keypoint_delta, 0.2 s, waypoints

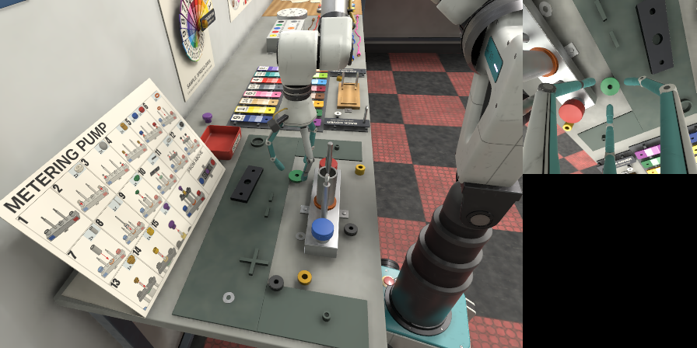R 53 513 596, 0 100 0, -33 0 95, 64, tips 0 -39 199, 33 19 200, -33 19 200. Base. Camera 550, -5 66 75, 100 7 0

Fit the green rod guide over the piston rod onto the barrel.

R500513500498501506502501495t500503500i496497500m504499500 B500500500
